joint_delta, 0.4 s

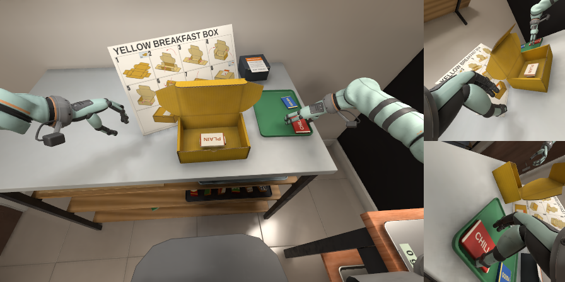R joints 45 63 -43 66 135 -72 -82, 551 -369 888, 34 0 -94, 2 100 1, 71, tips 13 -3 105, 17 81 106, 3 81 106. L joints 129 85 -146 126 36 -1 78, 438 217 1038, 6 -28 -96, -81 55 -21, 28, tips 13 -19 105, 18 -60 105, 3 -60 105. Torso joints 285. Base. Camera 113 -6 1404, 58 -4 -81, -7 -100 1

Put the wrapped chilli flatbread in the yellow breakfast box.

R499495499499495504499499t500500500i500499500m500500500 L499499501499500500500499t500500499i500499500m500500500
